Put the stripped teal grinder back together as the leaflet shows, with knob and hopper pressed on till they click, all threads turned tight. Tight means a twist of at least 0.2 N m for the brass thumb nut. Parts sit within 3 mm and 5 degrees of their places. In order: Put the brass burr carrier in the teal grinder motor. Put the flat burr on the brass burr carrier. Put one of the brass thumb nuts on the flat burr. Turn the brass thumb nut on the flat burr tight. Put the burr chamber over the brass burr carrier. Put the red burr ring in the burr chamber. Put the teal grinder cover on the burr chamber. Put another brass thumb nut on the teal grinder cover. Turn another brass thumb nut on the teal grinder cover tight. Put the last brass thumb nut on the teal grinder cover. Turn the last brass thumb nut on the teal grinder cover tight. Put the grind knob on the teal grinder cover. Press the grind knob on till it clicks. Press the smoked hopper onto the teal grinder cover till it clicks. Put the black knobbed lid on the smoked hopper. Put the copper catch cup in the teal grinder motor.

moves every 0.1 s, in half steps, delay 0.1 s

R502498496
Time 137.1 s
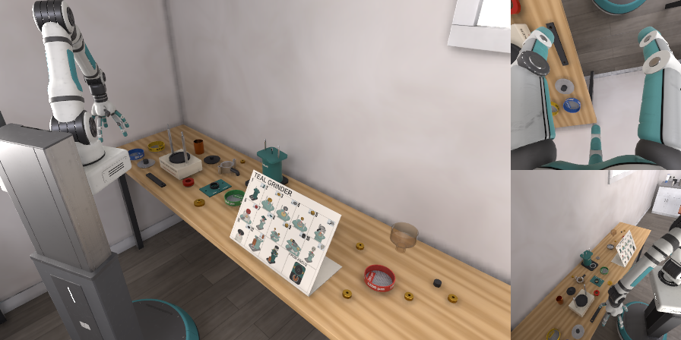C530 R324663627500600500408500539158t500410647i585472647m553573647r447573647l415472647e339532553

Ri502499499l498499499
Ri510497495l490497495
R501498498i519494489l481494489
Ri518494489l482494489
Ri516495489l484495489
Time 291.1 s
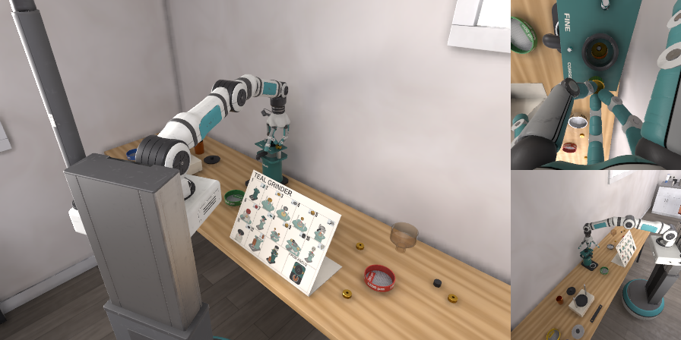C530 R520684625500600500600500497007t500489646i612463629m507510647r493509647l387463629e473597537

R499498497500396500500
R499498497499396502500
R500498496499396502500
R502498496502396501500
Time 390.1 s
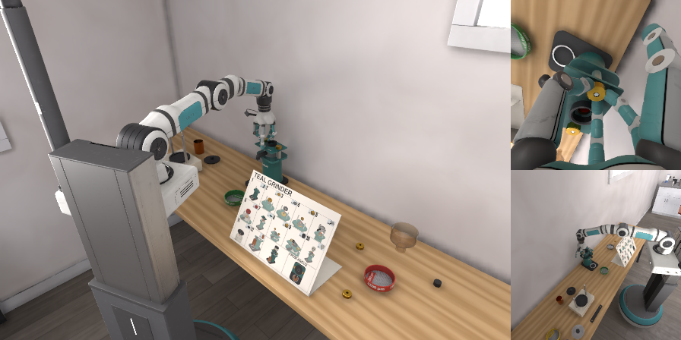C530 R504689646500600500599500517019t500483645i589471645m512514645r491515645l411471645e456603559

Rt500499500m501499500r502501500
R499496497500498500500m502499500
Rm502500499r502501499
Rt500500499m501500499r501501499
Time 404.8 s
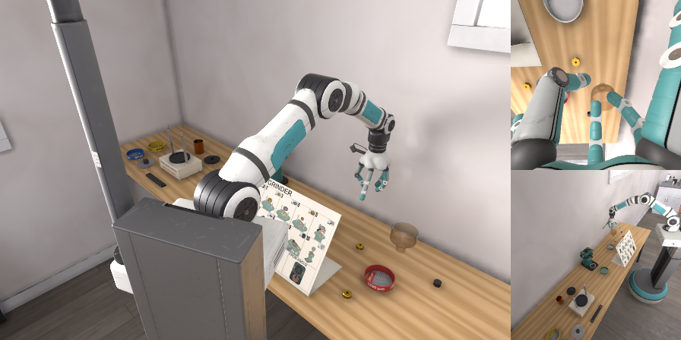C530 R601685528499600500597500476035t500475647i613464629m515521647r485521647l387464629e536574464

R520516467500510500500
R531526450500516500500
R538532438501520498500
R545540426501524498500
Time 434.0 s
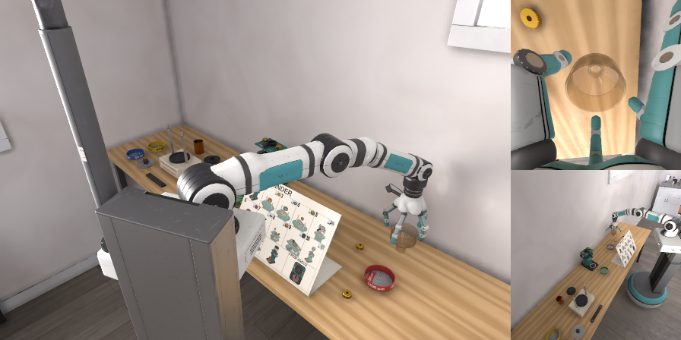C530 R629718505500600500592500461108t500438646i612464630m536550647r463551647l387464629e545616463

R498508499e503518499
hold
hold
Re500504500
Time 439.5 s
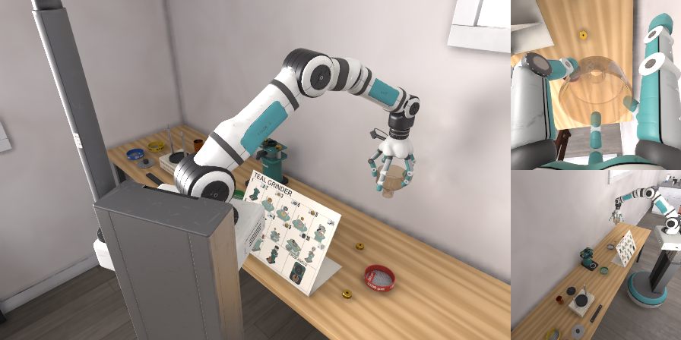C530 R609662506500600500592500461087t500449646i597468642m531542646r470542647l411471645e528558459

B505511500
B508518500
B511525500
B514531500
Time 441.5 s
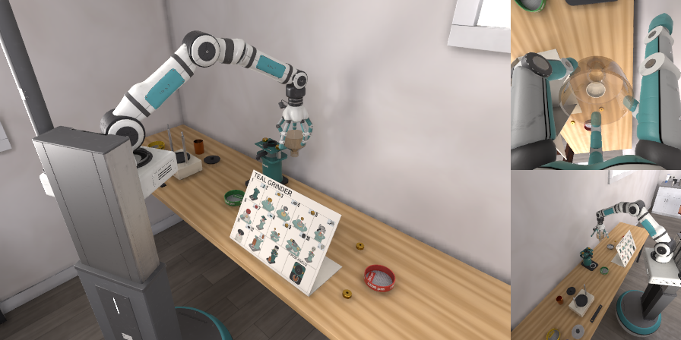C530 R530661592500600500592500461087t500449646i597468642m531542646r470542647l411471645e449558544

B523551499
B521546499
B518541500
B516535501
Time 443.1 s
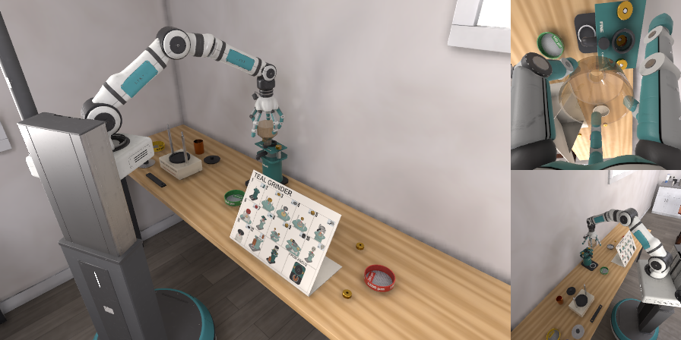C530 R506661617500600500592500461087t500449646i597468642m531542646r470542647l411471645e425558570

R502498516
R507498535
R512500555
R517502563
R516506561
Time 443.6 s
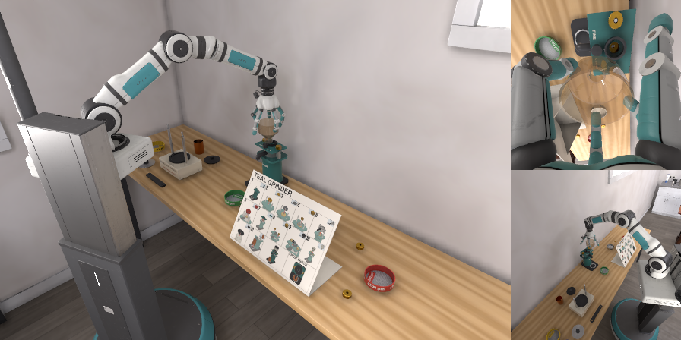C530 R508662624500600500592500461087t500449646i597468642m531542646r470542646l411471645e427563574

R513510548m486482495
R508516529
R504518512
R500510504
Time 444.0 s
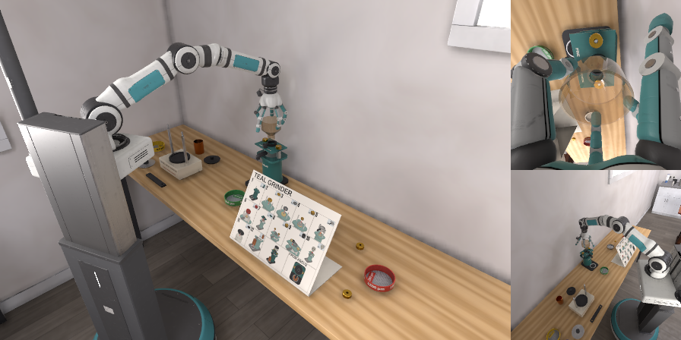C530 R512665635500600500592500461087t500449646i597468642m531542646r470542647l411471645e431575580

hold
hold
hold
R496498498
R496500498
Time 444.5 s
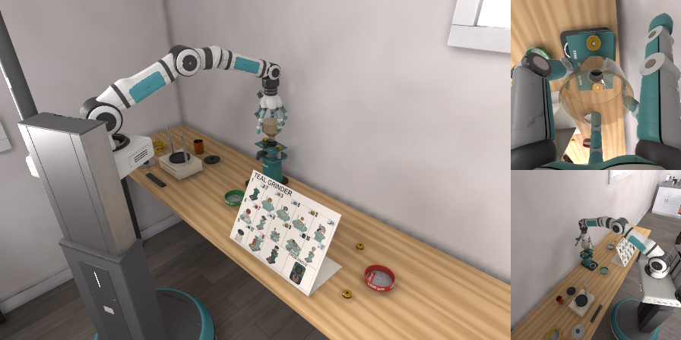C530 R512666636500600500592500461087t500449646i597468642m531542646r470542646l411471645e431576580

R496504498
R496506498
R496508498
R496508498
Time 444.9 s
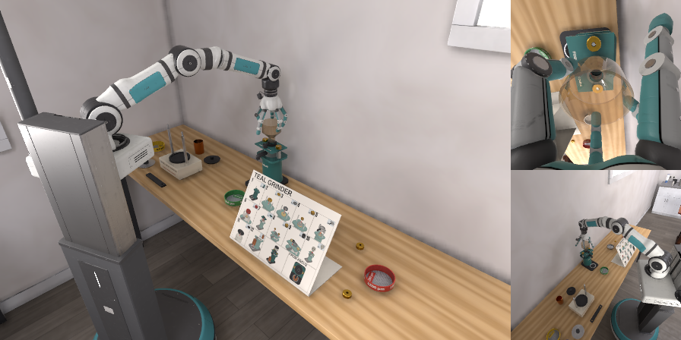C530 R512668636500600500592500461087t500449646i597468642m531542646r470542646l411471645e431576580

R496510498
R497510497
R497510497
R498508499
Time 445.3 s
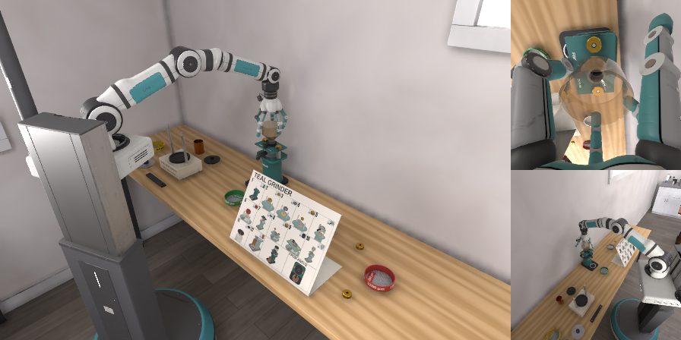C530 R512671635500600500592500461087t500449646i597468642m531542646r470542647l411471645e431577580

R498506499
R496502498
R496500498
hold
hold
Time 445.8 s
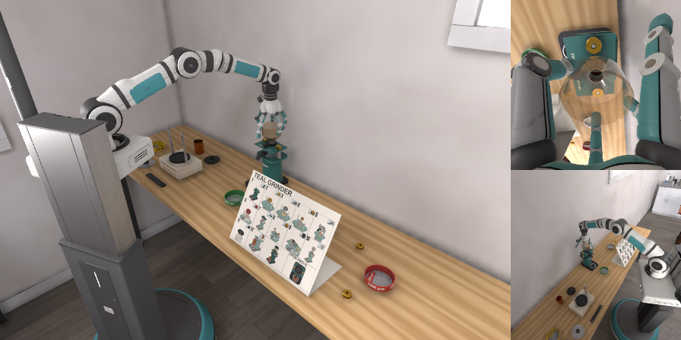C530 R512672636500600500592500461087t500449646i597468642m531542646r470542646l411471645e431578581

R496504498t500528492m484479494r515479493
R496510498t500536487m479472490r520473489
R496516498t500538486m479471489r520472489
R496524498
R497530497m478471489
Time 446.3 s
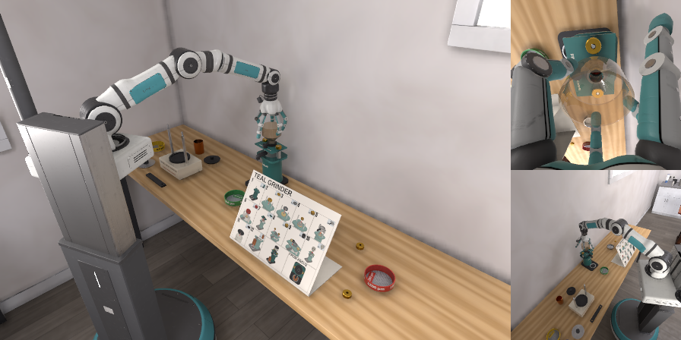C530 R512672636501600501592500461087t500449646i597468642m531542646r470542646l411471645e432579581

R497536497t500537486m479471489
R496538498
R496542498
hold
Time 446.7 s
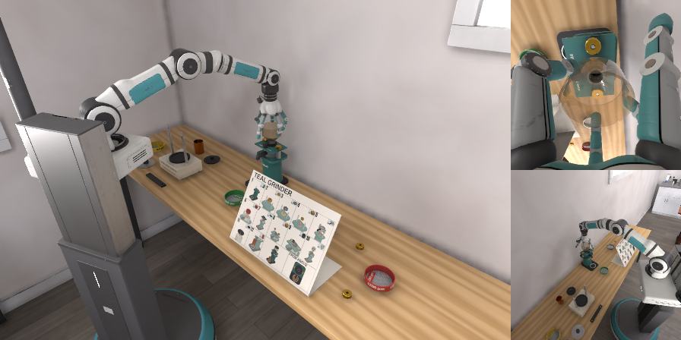C530 R512673636501600501592499461087t500450645i597468642m530543646r470542646l411471645e432579581

R497538497
R497524497
R497508497
R497500497
R497494497
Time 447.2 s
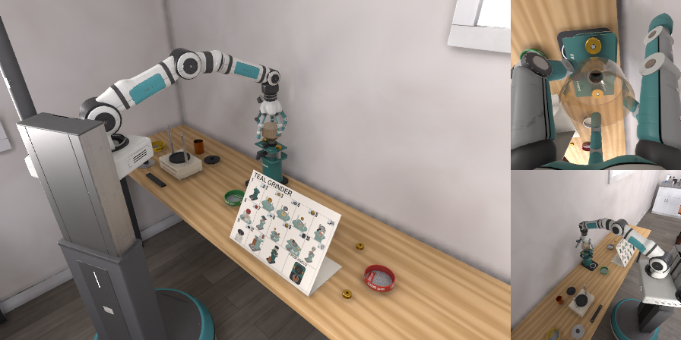C530 R512672636500600500592500461087t500450645i597468642m530543646r470542646l411471645e431578581

hold
R497494497
hold
hold
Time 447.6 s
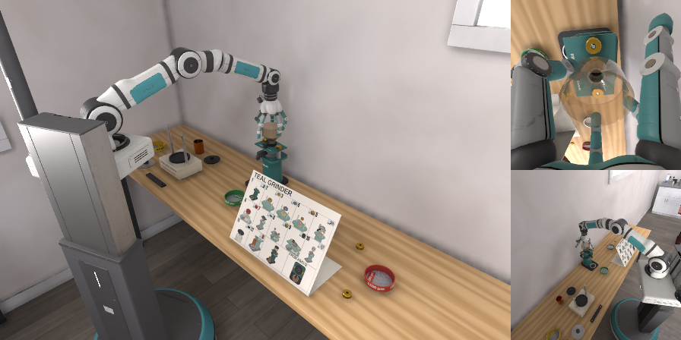C530 R512672636500600500592500461087t500450645i597468642m530543646r470542646l411471645e431578581

R496498498t500520495i501500499m489484496r511485496
Rt500501500i501500500m500500501r500500501
R496500498t500499500m500501500r500501500
hold
Rt500500499m500500499r500500499
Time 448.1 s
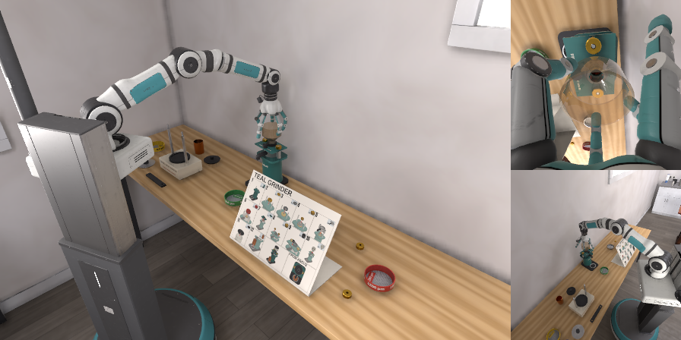C530 R512672636500600500592500461091t500447646i597468642m532544647r469544646l411471645e431578581

Ri499500501r499500500
Rt500495500i500500501m502503500r497503500l498500499
Rt500491501i508498495m504506501r495506501l488496493
Ri511497492r496505500l485495491
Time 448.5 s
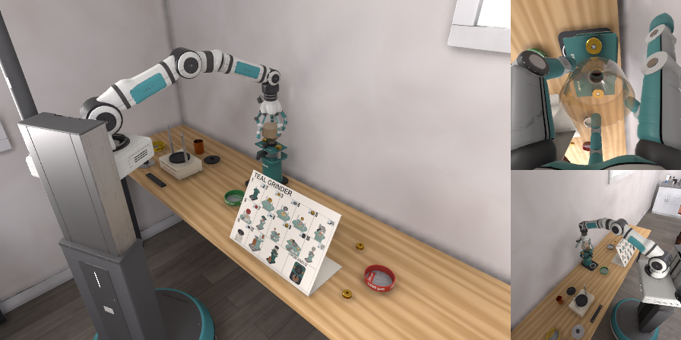C530 R512673636500600500592500461099t500443646i599468641m534547646r466547646l408470643e431578581

Rt500497501i508498494m502502500r498502500l485495490
Rl488496491
R499494497i505498495l491497493
R499478497i506498495
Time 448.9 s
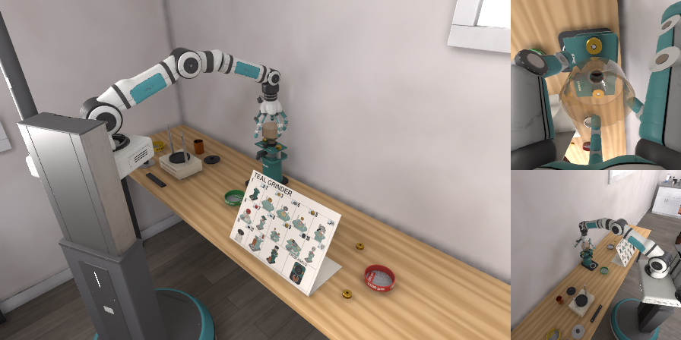C530 R512672636500600500592500461105t500439647i607466635m536549647r464549646l392465633e431578581

R498462499l497499497
R496456498i503499497l499500499
R494460500t500502500m499498500r501498500
R486464507500496500500t500505500m497496500r503495500
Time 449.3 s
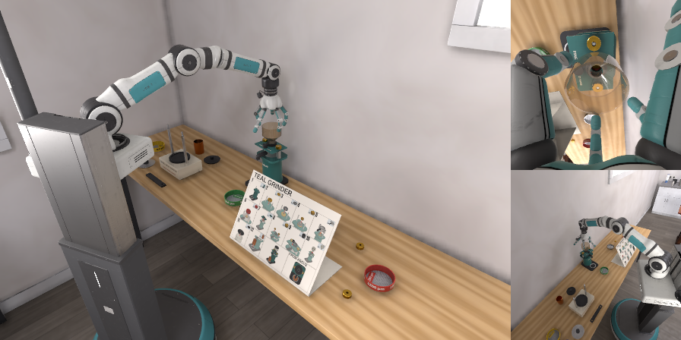C530 R512665635500600500592500461105t500440647i612464630m536549647r464549646l389464631e431575580

R473472517500490500500t500508500m495493500r505493500
R458474528500484500500t500510500m494491500r506491500
R444474537500480500500t500511500m493491500r507491500
R428480548500478500500t500511500m493491500r507491500
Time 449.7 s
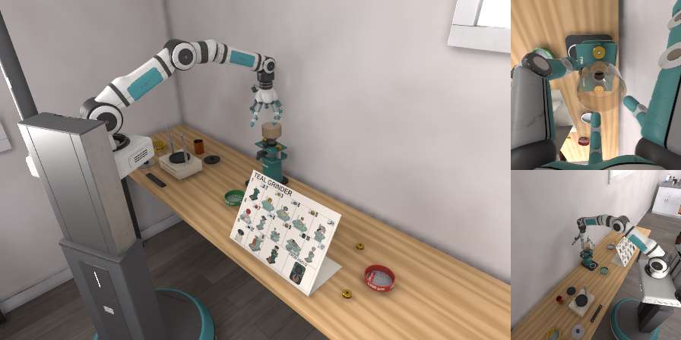C530 R504659642500600500596500471083t500451647i612464629m529540647r471540646l389464631e425568582

R419488555500474500500t500511500m493490500r507491500
R417506559500472500500t500511500m493490500r507491500
R421524556500472500500t500511500m493490500r507491500
R425544551500474500500t500511500m493490500r507491500
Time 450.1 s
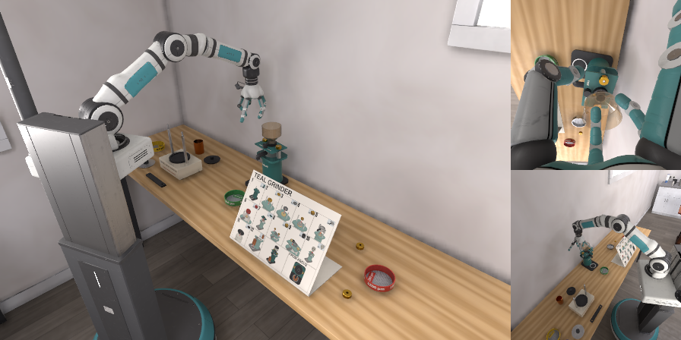C530 R489659653500600500599500489058t500463647i612464629m522530647r478531646l389464631e419564585

R430556549500474500500t500505500m496494500r506491500
R436566545500472500500t500505500m497496500r503496500
R439572542502472501500t500501500m499499500r500499500
R441574538502472501500t500510496i498500502m495493497r504494497l499500499
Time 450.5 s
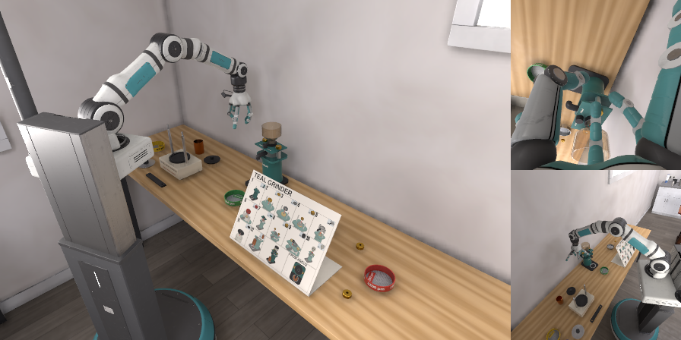C530 R474672663501600500600499509040t500472647i612464629m517523647r484522647l389464631e414566592

R441574538500472500500t500502500i501500500m499498500r501499500l498499498
R438568541500472500500t500506498i499500501m496495498r504495498l498499498
R435566542502472501500t500514493i496501503m492489494r508489494l501500501
R433566542502474501500t500498501i501500499m501501501r499501501l498499498
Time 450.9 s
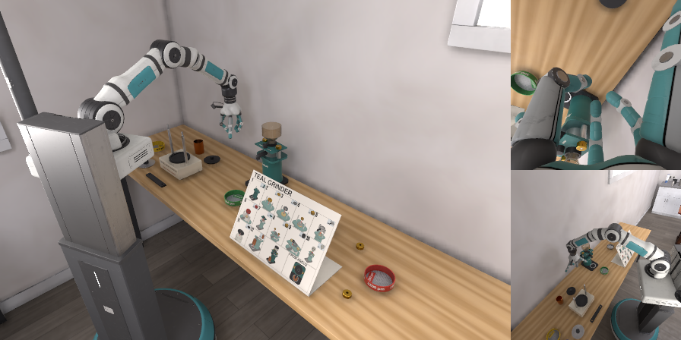C530 R459690674500600500595500533023t500482643i609464632m512516644r488516644l389464631e409575601

R435568542500474500500
R437568543500472500500
R438568541502472501500l499500499
R438570540502472501500i503499497
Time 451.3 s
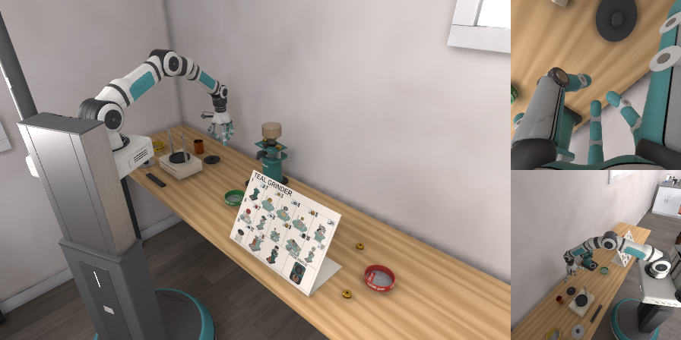C530 R447703683500600499587500549033t500475646i611464631m514520646r486520646l388463630e406583607

R441570538500472500500
R444570537500474500500l498500498
R446566536502476501500
R456556529503480499500l497499497
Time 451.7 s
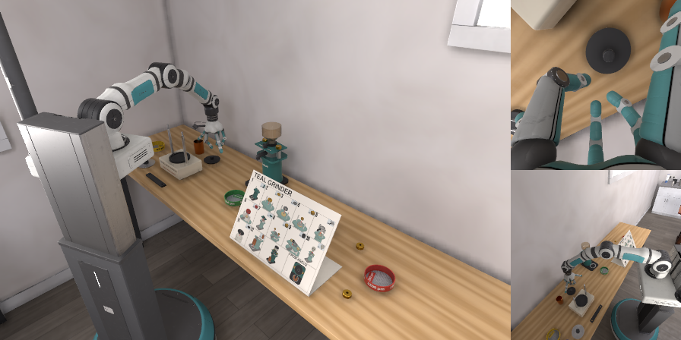C530 R434719691500600499576501565034t500475646i611464631m515520647r485520646l389464631e400598614

R467544521503486499500
R479534513502492501500
R490524504
R496512500
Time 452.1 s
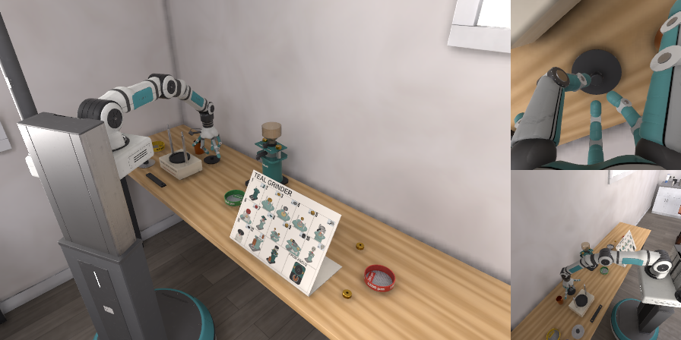C530 R428729696500600500569500572034t500475646i611464631m515520647r485520646l388464630e396610616

hold
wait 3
R502498496
R504498495
hold
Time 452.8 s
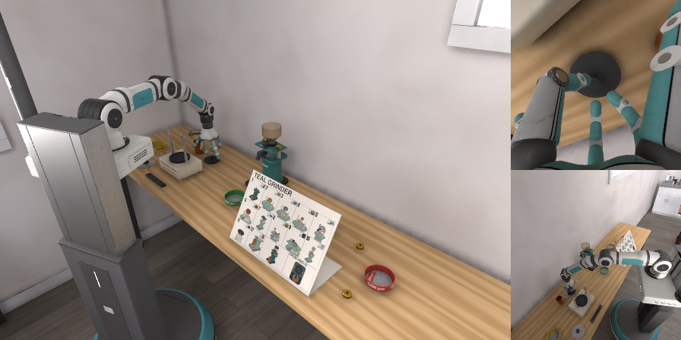C530 R427730696500600500569500572034t500475646i611464631m515520647r485520646l388464630e396611616

hold
R502498496
hold
R502500496
R501514498
R501532498
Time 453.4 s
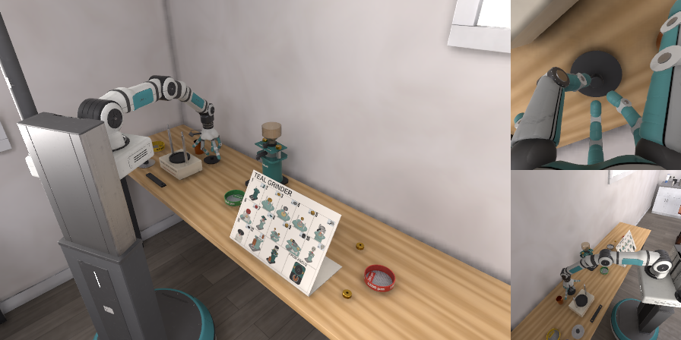C530 R428730696500600500569500572034t500475646i611464631m515520647r485520646l388464630e396612616

R500540496
R500532496
R501518498
hold
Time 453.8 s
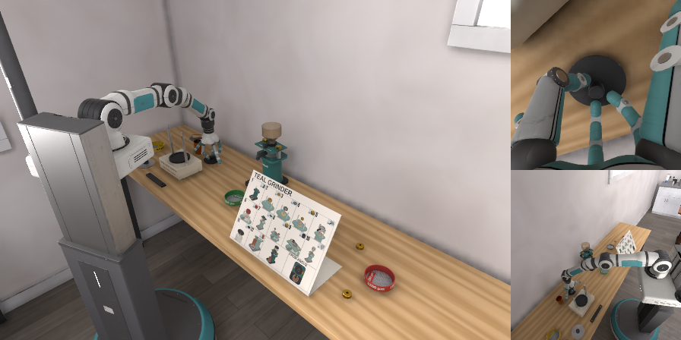C530 R428738696500600500569500572034t500475646i611464631m515520647r485520646l388464630e396621616

R500498496
Rt500501500i502499498m499499500r501499500l499500499
Rt500505500m497496500r503496500
Rt500508500r505494500
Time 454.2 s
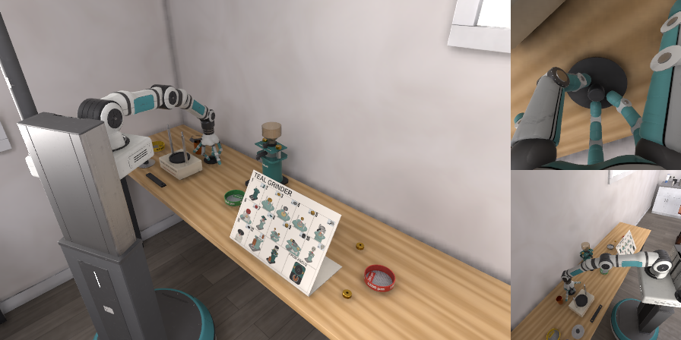C530 R428738696500600500569500572033t500476646i612464630m514520647r485520646l389464631e396621616

Rt500505500m497496500r503496500
Rt500505500m497496500r503496500l498499498
Rm497496500r503496500
Rt500505497i499500500m497496497r503496497l499499499
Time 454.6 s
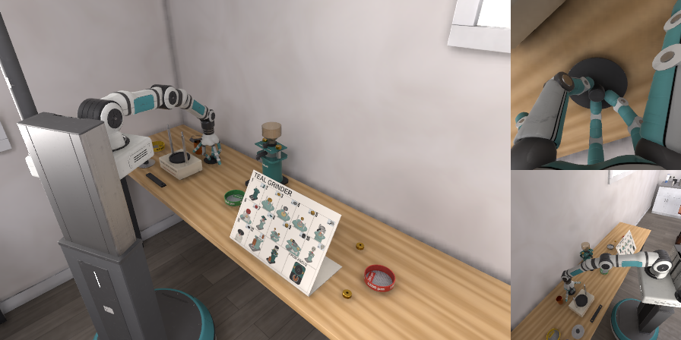C530 R428738696500600500569500572021t500482647i613463629m512516647r489515647l389464631e396621616

Rt500511493i496501503m494492494r506492494l502501502
Rt500516490i494502505m491489491r508489491l506502505
R501484498t500515491i494502505m492489492r508490493l508503506
R503470497i496502503l507502505
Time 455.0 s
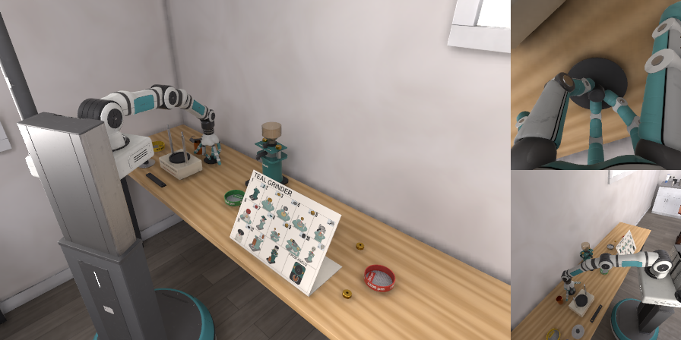C530 R428738696500600500569500572018t500484646i604466636m511515646r490514646l392465634e396621616

R511460489i498501502m492489493l506502505
R521458481i499500501l506502504
R536446471l506502504
R546436463
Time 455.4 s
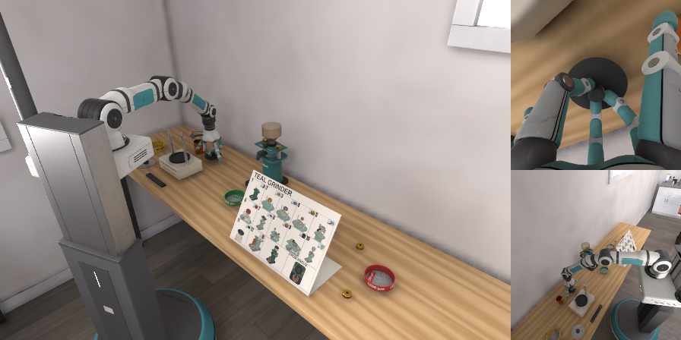C530 R431730694500600500569500572018t500484646i600467640m511515646r490514646l401468640e397612616

R554426457l505502503
R558424453
R561420452
R561422452l503501501
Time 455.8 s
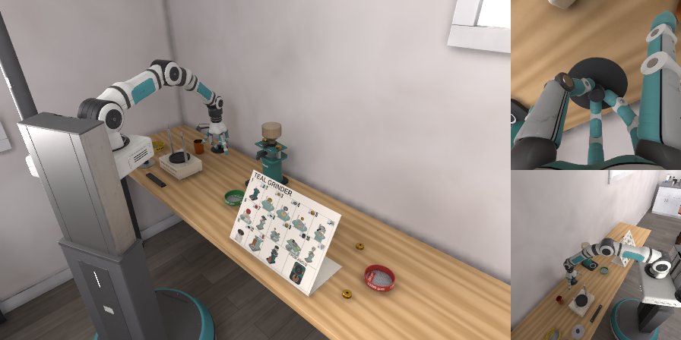C530 R444713683500600501569499572018t500484646i599467640m511515646r490514646l406470643e405590610

R563422452
R563422452l503501501
R562420454
R561420456
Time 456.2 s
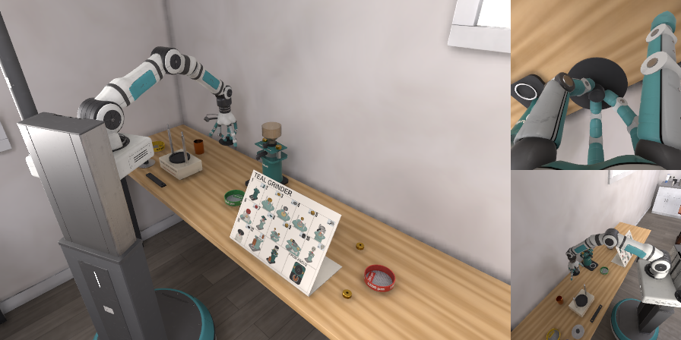C530 R458696674500600501569500572018t500484646i599467640m511515646r490514646l409471644e410578602

R558416459
R550410462
R545406464
R545406464
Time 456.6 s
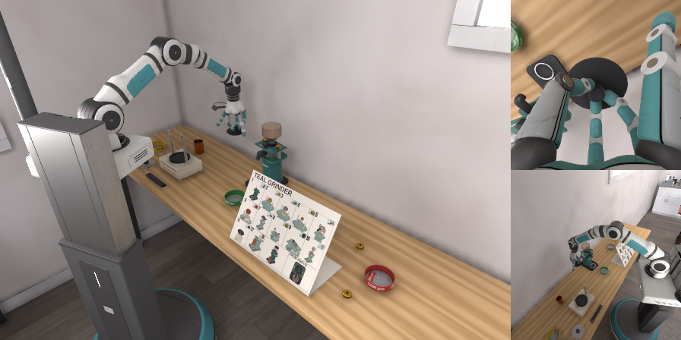C530 R468680666500600501569500572018t500484646i599467640m511515646r490514646l410471644e412570596

R551410460498492499500
R557418456498480499500
R565430451500474500500
R574444446500470500500
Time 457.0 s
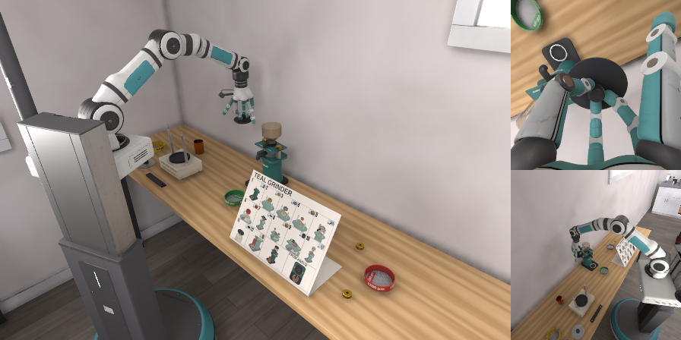C530 R482660657500600500560500580018t500484646i599467640m511515646r490514646l410471644e415562587

R581464440500468500500
R584480437500468500500
R583492439500470500500
R577500443498472499500
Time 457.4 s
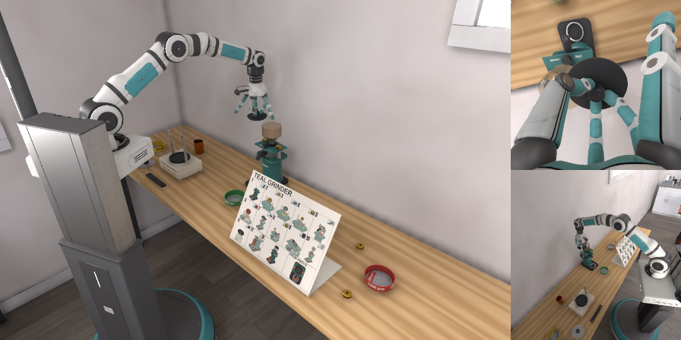C530 R498655645500600500542500591018t500484646i599467640m511515646r490514646l410471644e421564583

R563508452498476499500
R548512463500480500500
R529514477501488498500
R513514488501494498500
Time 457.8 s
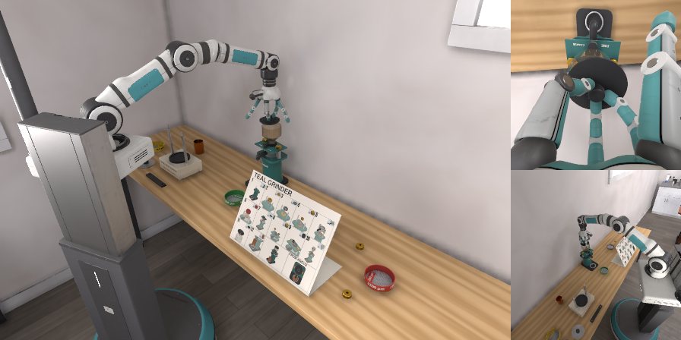C530 R511657636499600500526500597018t500484646i599467640m511515646r490514646l410471644e429572580

R502508494
hold
hold
hold
hold
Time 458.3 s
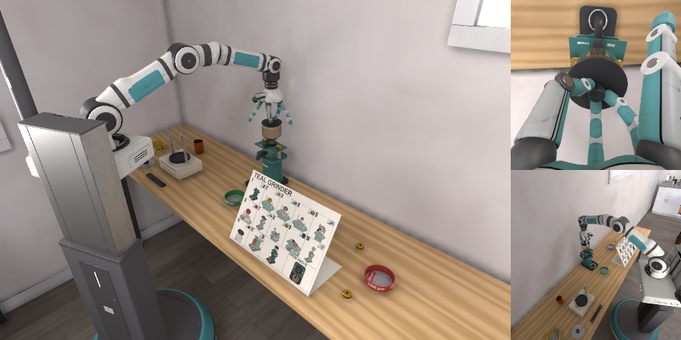C530 R513659635500600500524500597018t500484646i599467640m511515646r490514646l410471644e430574579

hold
R494498500
R493498501
hold
hold
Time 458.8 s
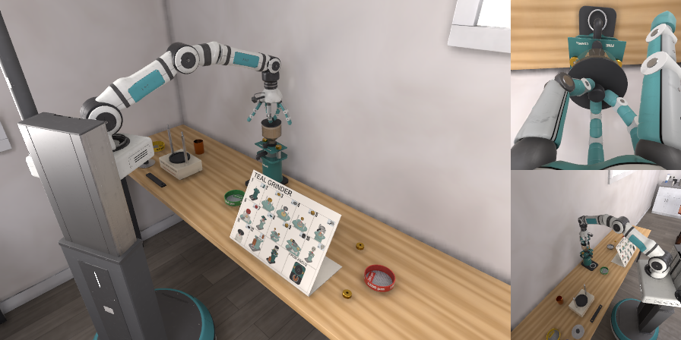C530 R512659636500600500525500597018t500484646i599467640m511515646r490514646l410471644e430573579

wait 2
R499500497
R499502497
R499506497
R496508498
